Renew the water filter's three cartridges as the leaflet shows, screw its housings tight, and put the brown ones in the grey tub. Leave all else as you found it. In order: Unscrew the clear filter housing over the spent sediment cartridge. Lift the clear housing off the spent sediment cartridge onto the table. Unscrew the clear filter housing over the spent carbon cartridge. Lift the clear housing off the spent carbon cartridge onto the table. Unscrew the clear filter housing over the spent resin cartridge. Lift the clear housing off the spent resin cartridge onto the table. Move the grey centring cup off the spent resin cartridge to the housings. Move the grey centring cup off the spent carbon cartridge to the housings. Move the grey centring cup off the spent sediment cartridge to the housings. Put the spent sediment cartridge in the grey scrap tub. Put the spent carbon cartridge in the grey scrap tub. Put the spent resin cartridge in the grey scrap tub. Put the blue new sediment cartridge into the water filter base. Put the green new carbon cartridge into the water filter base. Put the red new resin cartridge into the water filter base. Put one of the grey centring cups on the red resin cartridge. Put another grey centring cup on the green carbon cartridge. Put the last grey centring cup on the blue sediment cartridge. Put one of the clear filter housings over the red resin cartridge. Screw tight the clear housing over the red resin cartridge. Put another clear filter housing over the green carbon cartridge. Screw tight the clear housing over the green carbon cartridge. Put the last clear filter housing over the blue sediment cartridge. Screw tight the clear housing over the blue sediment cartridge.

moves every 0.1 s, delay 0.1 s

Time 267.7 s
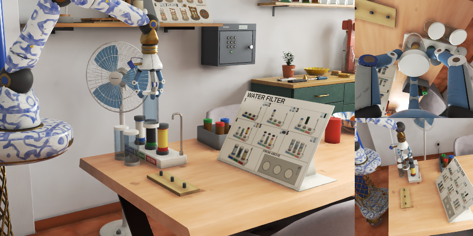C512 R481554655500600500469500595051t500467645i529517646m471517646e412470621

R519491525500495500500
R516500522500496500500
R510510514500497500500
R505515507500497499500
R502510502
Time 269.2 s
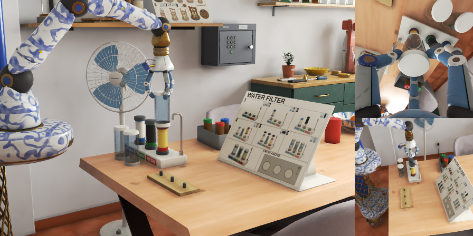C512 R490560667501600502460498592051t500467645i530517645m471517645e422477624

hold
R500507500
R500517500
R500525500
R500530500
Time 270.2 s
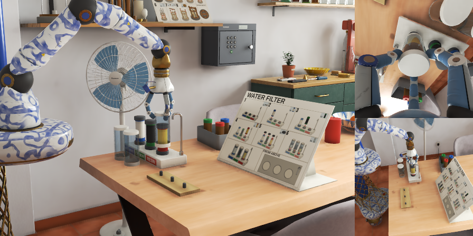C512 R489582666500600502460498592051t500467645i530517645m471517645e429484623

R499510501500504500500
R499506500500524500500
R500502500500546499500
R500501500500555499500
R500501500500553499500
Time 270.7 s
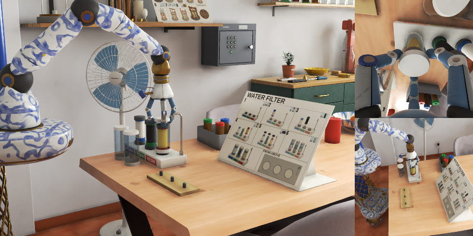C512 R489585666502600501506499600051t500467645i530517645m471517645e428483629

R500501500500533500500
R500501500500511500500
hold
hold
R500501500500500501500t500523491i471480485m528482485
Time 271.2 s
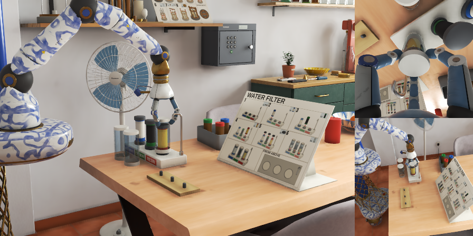C512 R489585666502600500545499589051t500467645i530517645m471517645e427482631

Rt500508498i489493497m510493497
R500501500500499501500t500499500i500500501m500500501
Rt500499500i501501500m499501500
Rt500499500i501501500m499501500
R500500500500499500500t500499500i501501500m499501500
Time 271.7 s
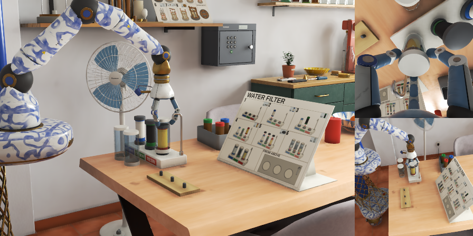C512 R489585666500600501544499590056t500464646i532518646m470518646e428482631

R500496500t500495500i504502500m495503500
R500490500t500493500i505503500m494504500
R500482500t500495500m495503500
R500477500t500498501
R500477500
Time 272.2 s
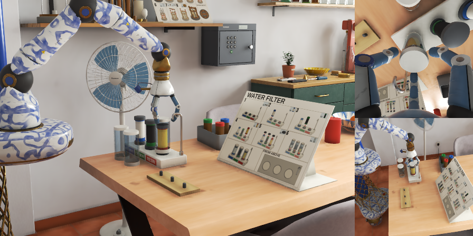C512 R489580666500600501543499590068t500458646i536521646m464521646e425480631

R500479500i500500501
R500488500
hold
hold
hold
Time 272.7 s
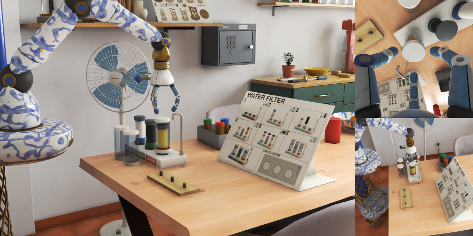C512 R489573667500600501543499590069t500458647i537521647m464521646e423478631

R500500500499477500500t500503500i497498500m502499501
R500500500499454500500t500508500i493495500m507496501
R500500500500447500500t500512500i489494500m510494500
R500500500500447501500t500512500i489494500m510494500
R500500500500447501500t500512500i489494500m511493500e507508484
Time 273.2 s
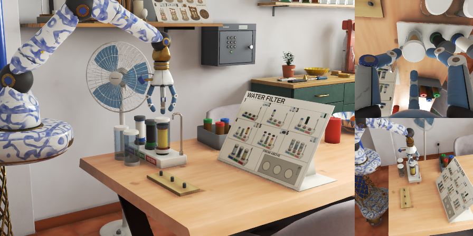C512 R489573667500600500470500595048t500469647i527516647m472517647e425480626

R500500500500447500500t500511500i490494500m510494500
R499500499500446500500t500504499i494496498m505497498
R499500500500447500500t500515494i481489490m518489491
R500500500500447500500t500502500i498499500m503498500
R500500500500447501500t500509497i489494496m511494496
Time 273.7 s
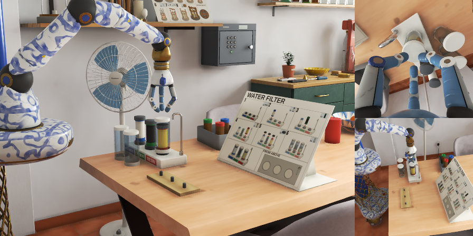C512 R489573667500600500403500524011t500485644i510506642m488507642e428485619

R500500500500446501500t500495503i507504504m494504504
R500502500500450500500m496503503
R500509500500470500500i507504503e506511491
R500514500500489500500
R500511500
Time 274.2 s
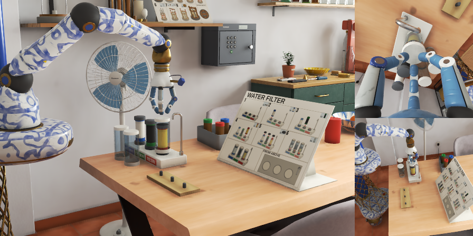C512 R489577666499600500410499456023t500480646i517510646m483510647e432490614

hold
hold
hold
R500506500500502500500
R500512500500506500500
R500510500500526500500
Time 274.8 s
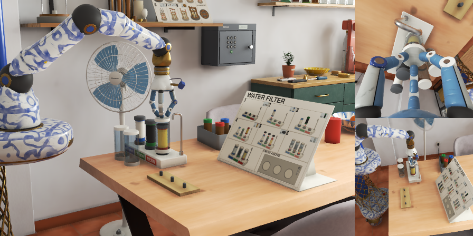C512 R489579667500600500409500458023t500481646i517510646m484510646e432491614

R500509499500547500500m498500501
R500509500500556500500
R500509500500558501500t500501500i498499500m501498500
R500509500500558501500t500505499i494497498m506495498
R500509500500558500500t500508497i489494495m510493495
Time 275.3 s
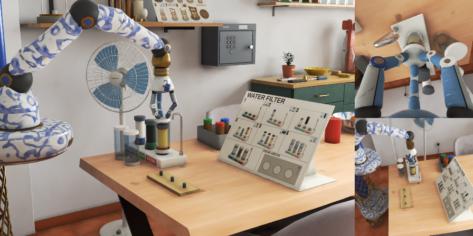C512 R490579667500600501411500546023t500480646i518509646m484510646e429485621

R499509500500558500500t500509496i488494494m511493494
R498508501501558501500t500507498i492496497m506496497
R498507503501558501500t500495504i508505505m490506505e498498512
R498506503501559501500t500492505
R499506503501559501500t500490505
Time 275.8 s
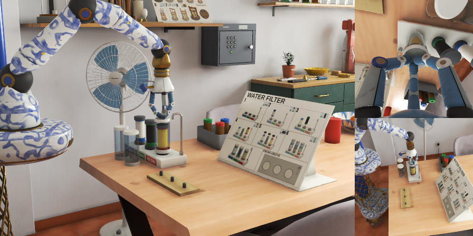C512 R490580666501600499501501600009t500486644i510506643m490506644e426481629

R499507502501558500500t500490505i507504503m493504503
R499508501501558500500i507505503m493504503
R499508501501558500500t500490505i508505503m493505503
R500508501501558500500i508505503
R500508501501558500500t500489505i508505503m493505503
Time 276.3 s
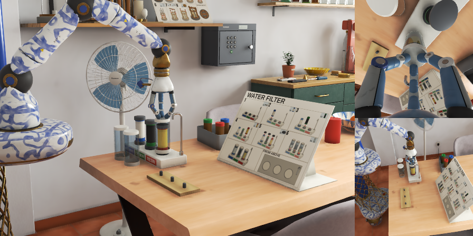C512 R490579666500600500590500544018t500483645i515508645m485508645e424479637

R500508501500559500500t500488505i507505503
R500509502500558499500
R500509502500558499500t500488504i506504503m494504503
R500509502500559500500t500487504
R500509502500558500500m495505503
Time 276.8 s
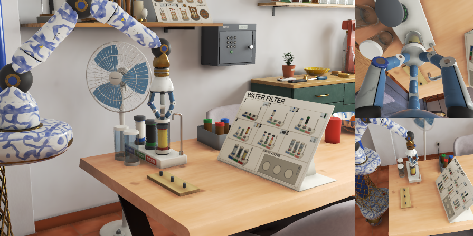C512 R489579666500600500579500439022t500482646i517510646m482509646e421478645

R500509502500558500500t500487504
R500509501499558500500t500487504
R500509501499558500500e499502513
R500509502500558500500i505504503
R501509501500558500500m496504503
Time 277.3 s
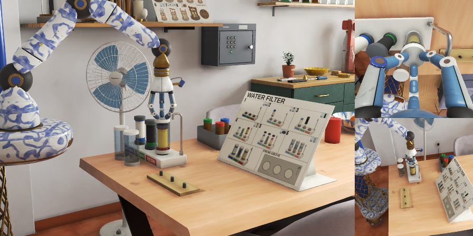C512 R489579666500600500482500402025t500480646i518510646m482510647e420478652

R501509501499558500500
R500508501499555500500i505503503
R500502500499533500500m496502502
R501496500499506500500t500491503
R501495500500477500500t500494502
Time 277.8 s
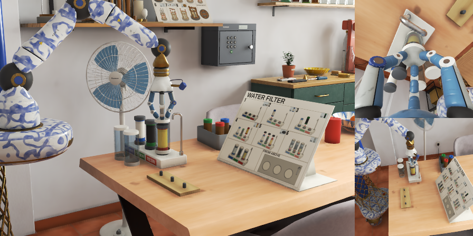C512 R489579666500600500415500447033t500473649i520511649m481513648e418478657

R500497500500454500500t500506498i499500499m501498499
R500499500500444500500t500510497i496498498m503497498
R500500500500442501500i496497497
R500499500500442501500t500505498i497498498
R500499500500443500500m501499499
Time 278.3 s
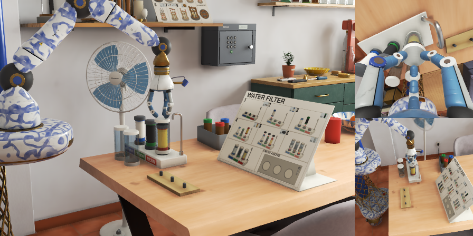C512 R489578667499600500490500400027t500479647i519511647m482511647e419477650

R500500500500443500500
R500500500500443500500
R501500500500443500500
R500500499500443501500
R500501500500443501500
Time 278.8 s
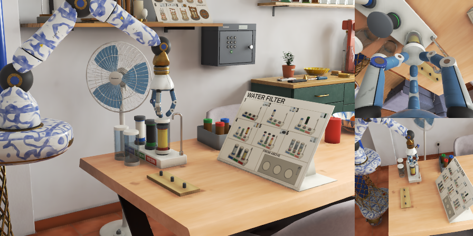C512 R490578667501600499584499446024t500480646i518510647m482510646e421477644

R500501500500442501500
R500500500500442501500e505503483
R500500500500443500500
R500500500500443500500
R499500501500443501500
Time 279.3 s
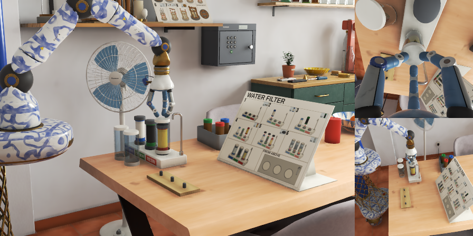C512 R490578667501600500586499551024t500480646i518510647m482510646e423478635

R500500500500443501500
R500500500500443501500
R500500500500442501500
R500501500500442500500
R500500500500443500500
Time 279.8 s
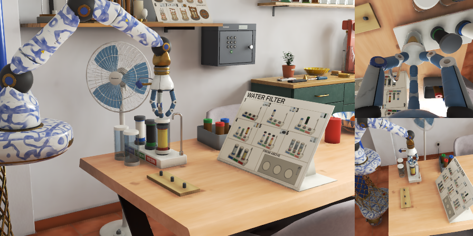C512 R490578667500600500493500600024t500480646i518510647m482510646e426481628

R499500500500443500500
R500500500500443500500e507509483
R500500500500443501500
R500500500500443501500
R499500500500442500500
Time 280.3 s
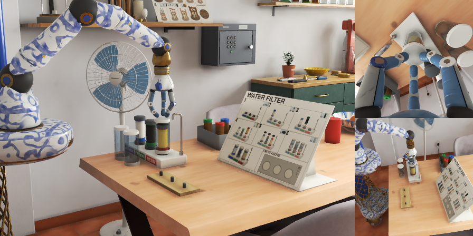C512 R489578667499600500408499539024t500480646i518510647m482510646e430486620

R500500499500442500500
R500500499500447500500
R500501500500468500500
R500500500500489500500
hold
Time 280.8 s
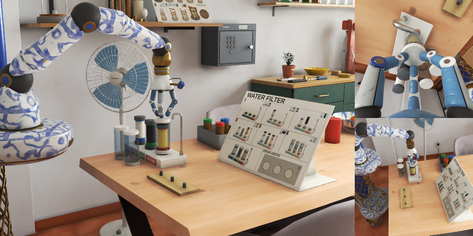C512 R489578666500600500410500457024t500480646i518510647m482510646e432489615

hold
R499508500500501500500
R499514501500506500500
R500510501500526500500
R500509500500547500500
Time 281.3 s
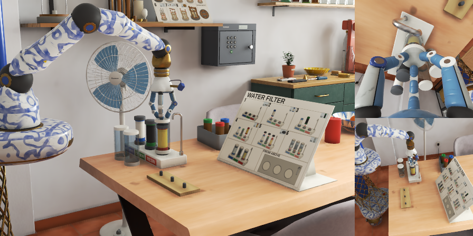C512 R489579667500600500406500465024t500480646i518510646m483510646e432489616

R500509500500557500500i499500501
R500509500500558500500m499499501e498495511
R500509500501558501500t500500501e498496511
R501509500501559501500m499500502e497495514
R501509500500559500500i498500502e497495515
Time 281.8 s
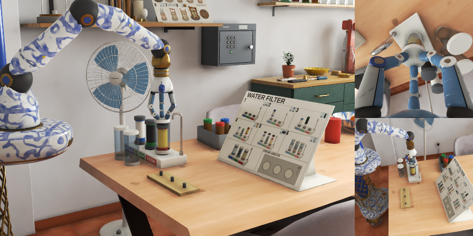C512 R489579666500600501423500564024t500480646i518510646m483510646e429484623

R500509500500559500500
R501510500500558500500m499500502
R501510500500558500500t500500501i498501501
R501510500500559500500
R501510500500559500500
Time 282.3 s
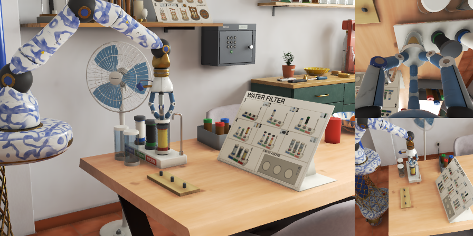C512 R489579667501600500523500597023t500480647i518509647m483509647e426480632

R501510500500558500500i498502501
R501510500500559500500m498501501
R501510500500559500500m498502501
R500510500500559500500
R500510499500558500500
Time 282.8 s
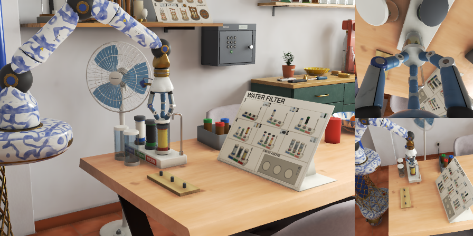C512 R489580667500600500597500523023t500480647i517509647m483509647e423478640

R500510499500558500500
R501510500500558500500
R500510500499559500500t500499500i499502500m499502500
R500510500499559500500
R500510500500559500500
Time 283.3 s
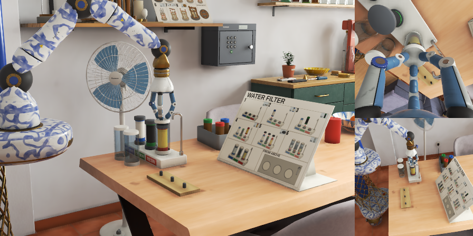C512 R489580667500600500565500424023t500481646i517510647m483510647e421478648

R500509499500558500500
R500509499499558501500t500498501e500504512
R500509500499558501500i499501501
R500509500500558500500
R499509500500559500500m499501501
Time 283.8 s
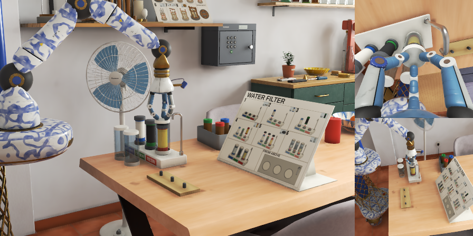C512 R490580667500600500461500408024t500481646i517511646m482510646e419478655

R499508500500555501500m499501502
R500501500500533501500t500498501
R500495500500506501500
R500494500500477500500i500501501
R500496500500454500500t500501500i501499500m500500499
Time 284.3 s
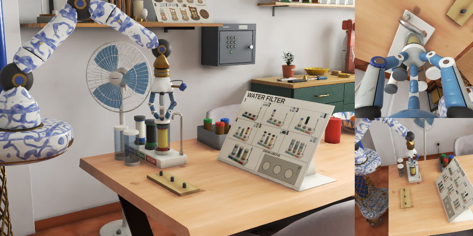C512 R489579666500600500419500441025t500479647i516511647m482511648e418478657

R500499500500444500500m501499499
R500500500500443500500i500499499
R500500500500443500500
R500500500500442501500
R500500500500442501500
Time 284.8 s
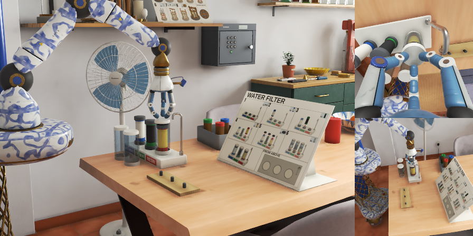C512 R489578667500600500512500401024t500480647i517510647m482510647e419477650

R500500500500443500500
R500500499500443500500
R500500500500443500500
R500500500500443501500
R500500500500442501500
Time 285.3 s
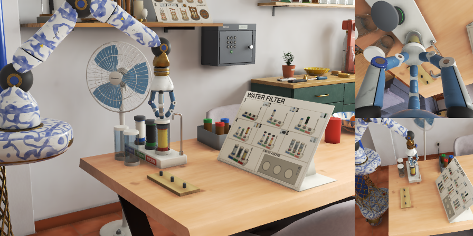C512 R489578667501600500594499466024t500480647i517510647m483510647e421477643

R500500500500442500500
R500500500500443500500
R500500500500443501500
R500500500500443501500
R500501500500443500500e506505483
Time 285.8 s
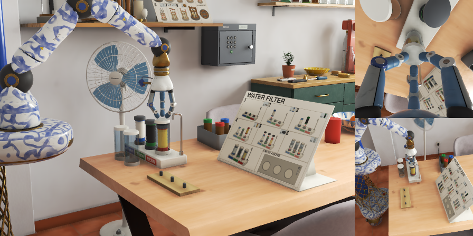C512 R489578667500600500573500569024t500480647i517510647m483510647e424478636

R500500500500443500500
R500500499500442501500
R500500500500442501500
R500500500500442500500
R499501500500443500500
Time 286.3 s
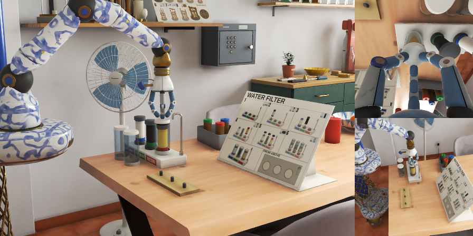C512 R490578667500600500471500596024t500480647i517510647m483510647e427482627

R499500500500443500500
R500500500500442500500
R500500499500442500500
R500500500500443500500
R500500500500443500500
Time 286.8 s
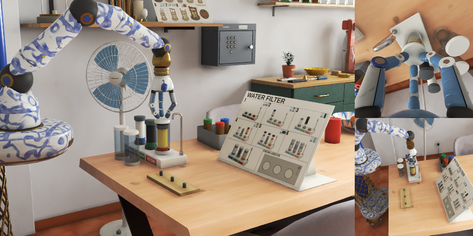C512 R489578667500600500401500517024t500480647i517510647m483510647e430486619

R500501500500447500500e507512486
R500500499500467500500
R500500500500489500500
hold
hold
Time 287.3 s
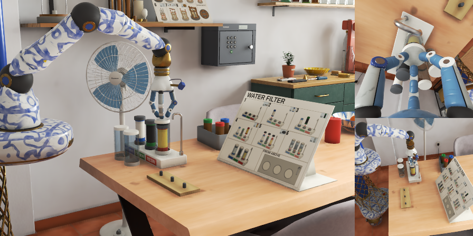C512 R489578667500600500410500456024t500480647i517510647m483510647e431489616

R500508500500501500500
R500514500500506500500
R500510500500526500500
R500510499500547501500t500499500
R500510499500556501500
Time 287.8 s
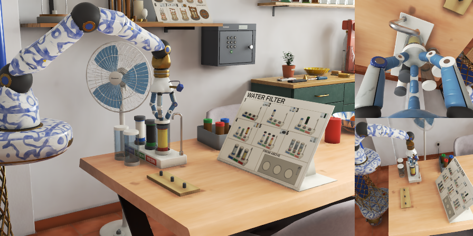C512 R489580667501600501402501482023t500481646i517510646m483511646e431488618

R500510500500558501500m499499501
R500510500500559501500i500501501
R500509500500559500500
R500509500500558500500
R500509500500558501500t500500501i500502502m498499501
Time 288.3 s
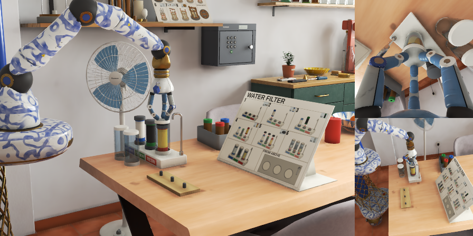C512 R489580667501600501439500579023t500480646i517509646m483510646e427482626

R500509500500559501500
R500509500500559501500
R500510500500559500500t500500501m498500501
R500510501500558500500i501502502
R501509501501558500500i501503502
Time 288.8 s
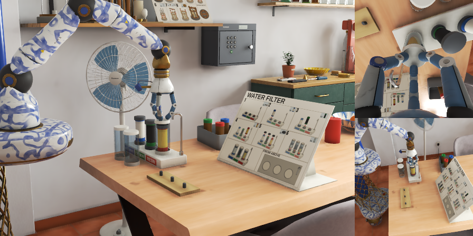C512 R489580666501600500544500590023t500480646i516509646m483510646e425480635

R501510500501559500500m499500501e499500511
R501510500500559500500t500500501m499500502e499500512
R501510500500558500500e498500514
R501510500500558499500i502503502e498500515
R501510500500559499500
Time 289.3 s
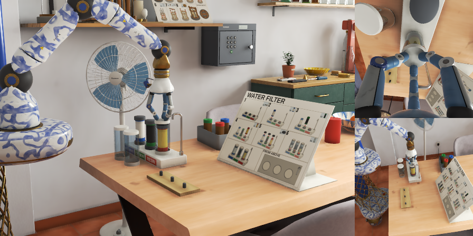C512 R489580666500600500600500502023t500480647i517509647m483510647e423478642

R501510500500559500500
R501510500500558500500m498500501
R501510500500559500500i502504502
R501510500500559500500
R501510500499558500500
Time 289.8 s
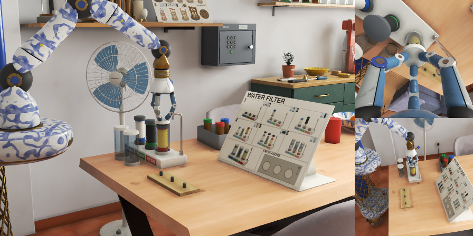C512 R489581667500600500546500411023t500480647i516509647m483510647e421478650

R500510500499558500500i503504502
R500510500500559500500
R500510499500559500500m498500501
R500510500499559500500i504504502
R500510500499558500500
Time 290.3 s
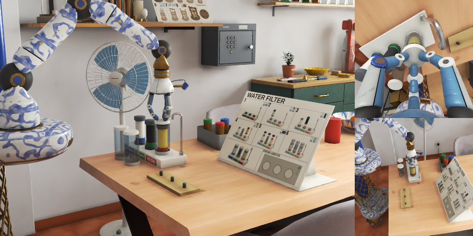C512 R489581667500600501442501418023t500481647i517508647m484511647e418479658

R500510500500559501500t500498501i502506501
R500510500500555501500i502508501e498511523
R500509500499535500500t500497501e498510521
R500509500499513500500t500496501i501509502m494496501e500507511
Rm493496502
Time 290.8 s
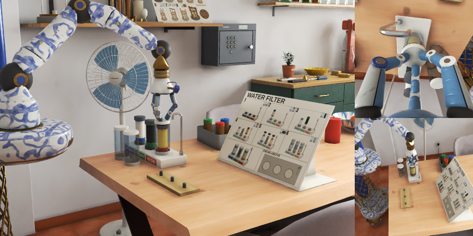C512 R489581667501600500401501489022t500482646i519509646m486512646e416482666

R500509499500501501500t500495501i500508502m492496502
R500506500t500491501i504510502m489497502
R501494500t500485502i510513502m482500502e497501506
R501480501t500478501i518516501m476505501e492499510
R500471501t500482500i517508500m483510500e490496508
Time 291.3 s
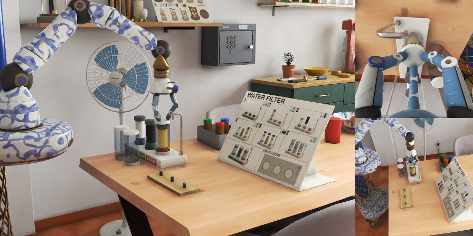C512 R490579666500600500401500490042t500471647i523519647m474510647e415482668

R499472500500497500500i513502499m491510499e492494502
R501484499500477500500i506498499m498507499
R500496500500456501500t500499500
R500500500500447501500
R500500500500446500500
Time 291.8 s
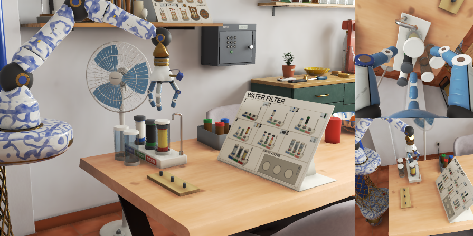C512 R489570667499600500415499448070t500456647i537522646m463521646e413479665

R500500500500445500500
R500500500500446500500
R500500499500446500500
R500500499500446500500
R500499500500445500500
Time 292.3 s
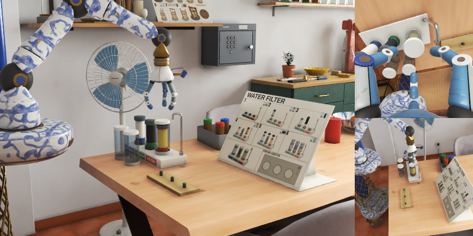C512 R489570666500600499502499400070t500457647i537522646m463521646e414476658

R500500500500445500500
R500500499500446501500
R500500500500446501500
R500500500500446501500
R500502500500450500500
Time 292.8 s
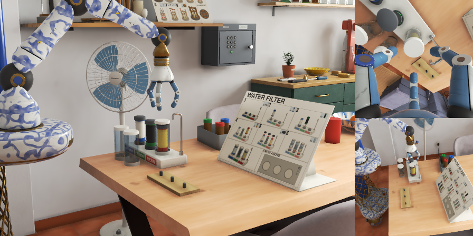C512 R489570667500600499588499453070t500457647i537522646m463521646e416475651

R500511499501469500500
R500520499
R500515500500499500500
R500505500500500500500
R499500500
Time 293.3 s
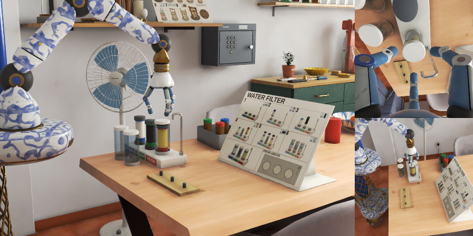C512 R489576667500600500599500489070t500457647i537522646m463521646e418476650

hold
R500502500
R500513500
R500524500
R501523500
